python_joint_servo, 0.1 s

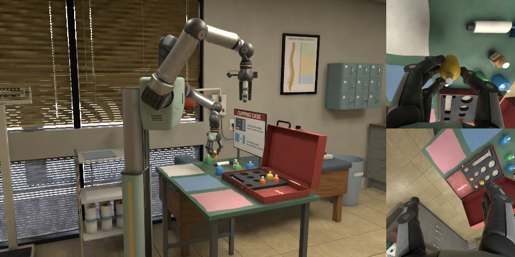R joints 149 11 -121 94 -70 56 77, 483 -50 532, 0 0 -100, 0 100 0, 126, tips 0 -75 145, 23 74 147, 0 74 147, -23 74 147. L joints 79 97 -105 129 -69 -16 -28, 277 447 128, 0 1 -100, 85 53 1, 34, tips 0 25 144, 23 -20 147, 0 -26 147, -23 -3 144. Torso joints 836. Base. Camera 504 -1680 631, -17 97 -15, 99 17 0
right.servo_j([2.593, 0.186, -2.110, 1.641, -1.226, 0.974, 1.345])
right.gripper.move(0.126)
right.move_thumb(0.000, -0.075, 0.145)
right.move_index(0.023, 0.074, 0.147)
right.move_middle(0.000, 0.074, 0.147)
right.move_ring(-0.023, 0.074, 0.147)
left.servo_j([1.383, 1.691, -1.838, 2.258, -1.204, -0.278, -0.495])
left.gripper.move(0.034)
left.move_thumb(0.000, 0.025, 0.144)
left.move_index(0.023, -0.020, 0.147)
left.move_middle(0.000, -0.026, 0.147)
left.move_ring(-0.023, -0.003, 0.144)
torso.move(0.836)
base.move(0.000, 0.000, 0.000)

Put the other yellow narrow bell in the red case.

right.servo_j([2.594, 0.188, -2.107, 1.644, -1.226, 0.974, 1.348])
left.servo_j([1.385, 1.536, -1.809, 2.234, -1.236, -0.267, -0.355])
left.gripper.move(0.019)
left.move_thumb(0.000, 0.016, 0.141)
left.move_index(0.023, -0.013, 0.145)
left.move_middle(0.000, -0.018, 0.145)
left.move_ring(-0.023, -0.002, 0.144)
